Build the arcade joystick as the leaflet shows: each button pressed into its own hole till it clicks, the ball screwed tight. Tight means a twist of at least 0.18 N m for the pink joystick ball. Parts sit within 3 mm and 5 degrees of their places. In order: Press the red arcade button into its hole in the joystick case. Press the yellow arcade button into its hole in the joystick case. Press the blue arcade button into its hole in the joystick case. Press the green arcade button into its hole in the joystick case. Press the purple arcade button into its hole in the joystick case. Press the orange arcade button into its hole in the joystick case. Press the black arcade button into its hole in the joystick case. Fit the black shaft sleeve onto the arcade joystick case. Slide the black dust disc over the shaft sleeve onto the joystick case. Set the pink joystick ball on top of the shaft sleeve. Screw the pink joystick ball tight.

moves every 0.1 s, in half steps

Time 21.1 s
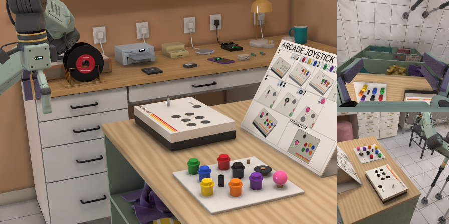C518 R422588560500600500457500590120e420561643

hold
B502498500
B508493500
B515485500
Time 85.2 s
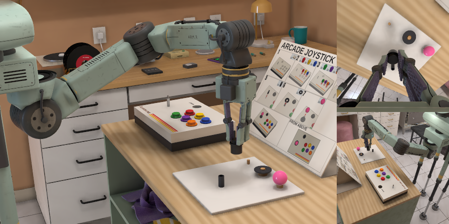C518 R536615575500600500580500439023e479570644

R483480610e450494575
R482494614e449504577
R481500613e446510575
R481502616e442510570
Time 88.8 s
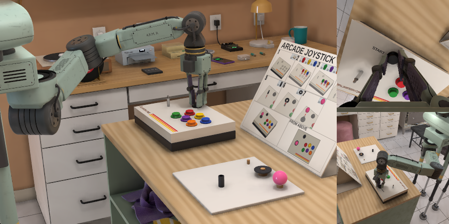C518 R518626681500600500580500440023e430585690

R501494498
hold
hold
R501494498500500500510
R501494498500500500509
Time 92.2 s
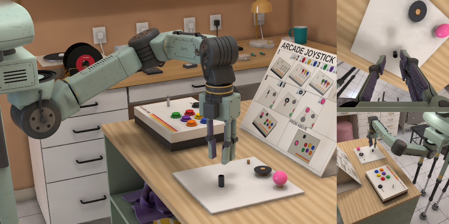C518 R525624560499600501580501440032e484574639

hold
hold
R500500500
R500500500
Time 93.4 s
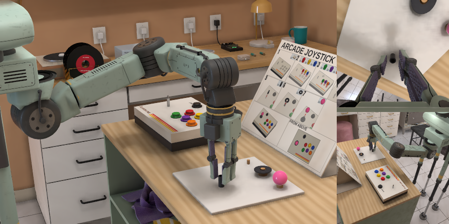C518 R525636559500600500580500440027e486580640

hold
hold
R500500500500500500473
hold
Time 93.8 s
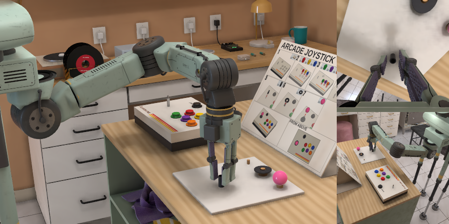C518 R525636559500600500580500440027e486580640

hold
hold
hold
hold
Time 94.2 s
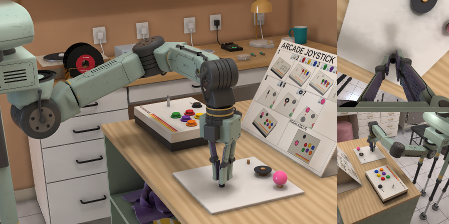C518 R525636559500600500580500440012e486580640

hold
hold
hold
hold
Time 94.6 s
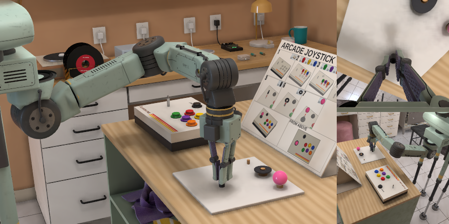C518 R525636559500600500580500440012e486580640

R500482500
R500462500
R500432500
R499410502e488460490
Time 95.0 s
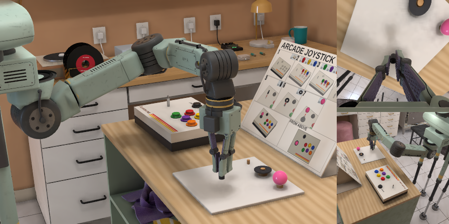C518 R525628559500600500580500440012e485577639

R498398511e481450493
R494404525e476454504
R486432555e468472536
R480466587e460490567
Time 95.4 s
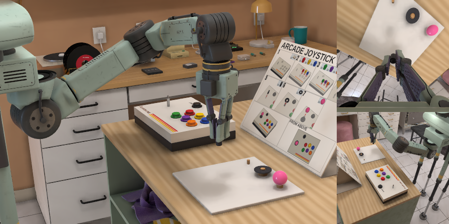C518 R524609564501600500580499440012e480568641

R476486605e451502585
R474496609e448508586
R474502609e445514583
R475502610e441516579
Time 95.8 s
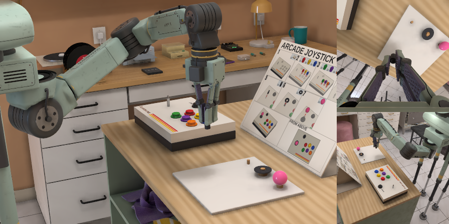C518 R519607586501600500580499440012e469569659

R475502607e441518571
R475502607e436518568
R475502610e433520564
R475502610e432522559
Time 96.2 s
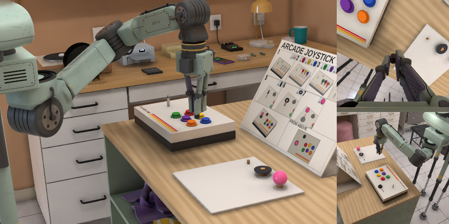C518 R514607606501600499580499440012e455573673

R475500607e434524553
R473500606e425506545
R475502607e415492536
R475500607e421496531
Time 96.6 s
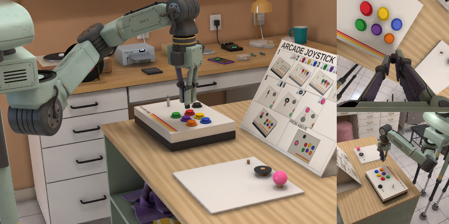C518 R508608629500600500580499440012e439575683

R475500607e430510529
R476500605e426494520
R475500607e427492515
R474500604e441506515
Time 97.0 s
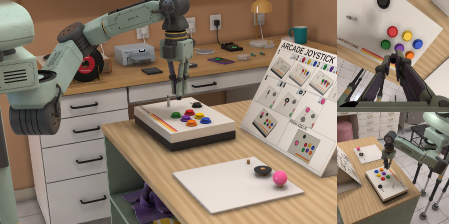C518 R502608654500600499580500440012e424575688

R475500607e447512514
R475502607e446492504
R474502604e448488500
R477504597e461498502
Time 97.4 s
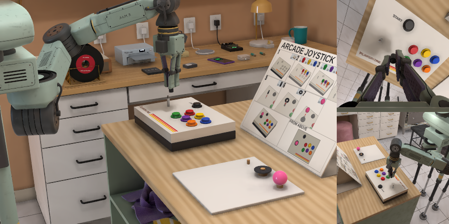C518 R497608676500600499580500440012e412576690

R487516565
R493526533
R498520511
hold
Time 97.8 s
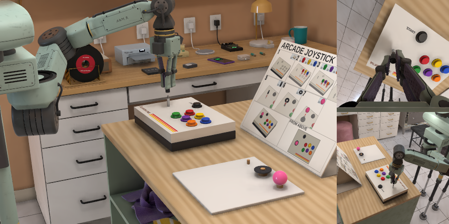C518 R495611686500600500580500440012e409579691

hold
hold
R501504498
R501510498
R500516500
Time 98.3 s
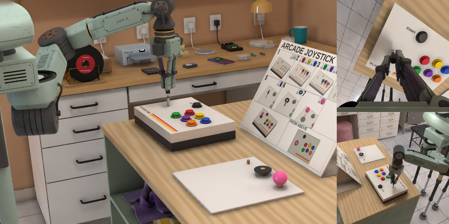C518 R495613685500600500580500440012e409579691

R500518500
R500522500
R500524500
R500528500e493508503
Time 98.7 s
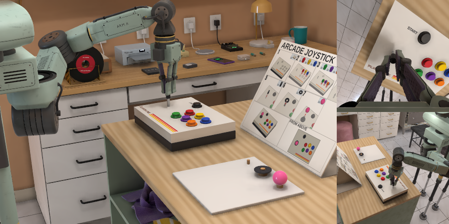C518 R495617685500600500580500440012e408582692

R500530500
R500526500
R500522500
R500514500
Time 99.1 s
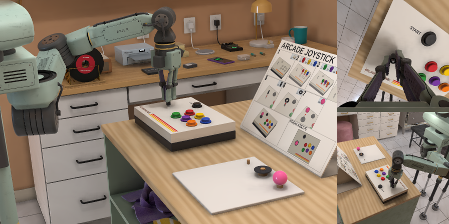C518 R495622685500600500580500440012e407584692

R500508500
hold
hold
R500502500500500500513
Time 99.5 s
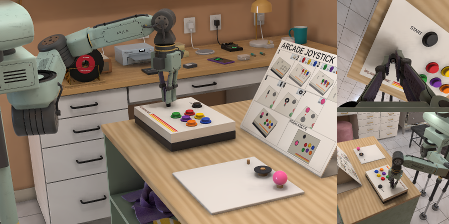C518 R495623685500600500580500440012e407584693

hold
hold
hold
hold
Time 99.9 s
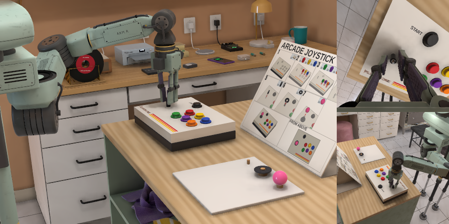C518 R495624685500600500580500440025e407585693

hold
R500488500
R500472500
R507458485e514474492
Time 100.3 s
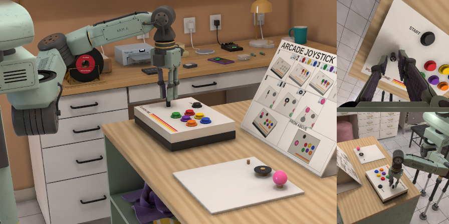C518 R495621685500600500580500440025e408583692

R521452459500500500503e529464488
R536458433500500500506e546466487
R547478411e558476487
R550496402500500500506e565480484
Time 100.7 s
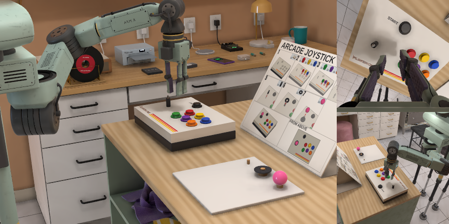C518 R501613673500600500580500440031e416577690

R552502398e571482481
R551500397500500500505e573482478
R551500397e575484474
R551500400498500499504e574484469
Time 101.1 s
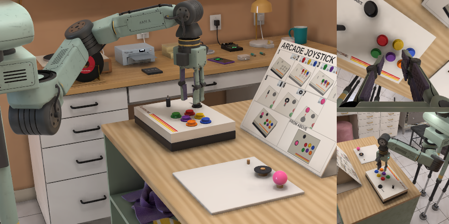C518 R512613651500600501580501440039e432573685

R551500400e575486464
R551500400498500499504e578488459
R552500398e579488453
R551500400500500500504e578488448
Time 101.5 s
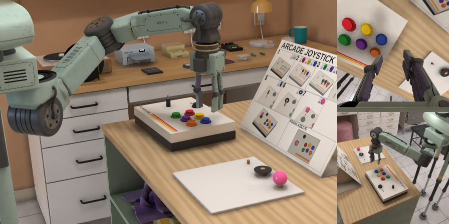C518 R523613630500600500580500440046e448570676

R551500400e576492444
R552500398499500497504e575494438
R551500400e569496435
R551500397498500499504e570498426
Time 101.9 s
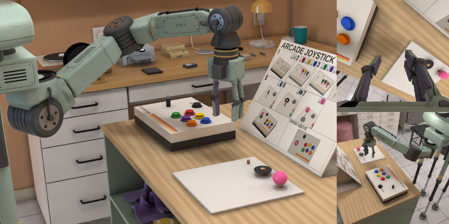C518 R536613606500600500580500440055e464568663

R552500398e567500420
R551502400501500498504e562504416
R551506400e559508414
R547522407e552516422
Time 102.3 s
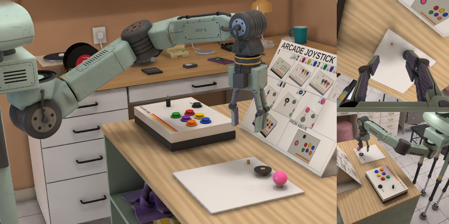C518 R547614585499600501580501440061e478569645

R542546418498500499500e544526433
R534556439e533528452
R522550462
R512534481
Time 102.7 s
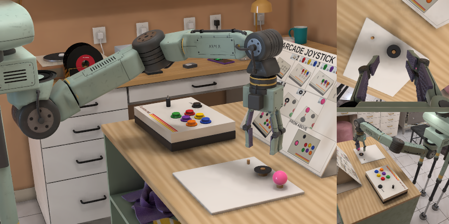C518 R553624573499600500580501440061e486574633

R505516496
hold
R500500500
hold
R500506500
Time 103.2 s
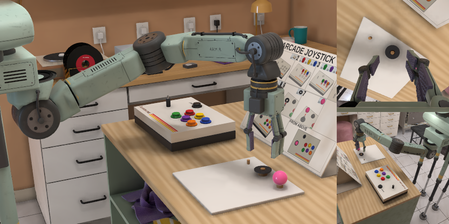C518 R553625573500600500580500440061e487576633

R500518500
R499532502500500500495
R499544502
R500544500500500500494
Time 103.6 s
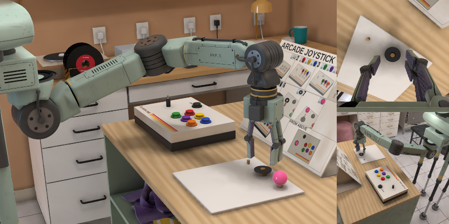C518 R553631573500600500580500440056e487579635

R498538499e500510507
R500524500e500504504
R499510502
hold
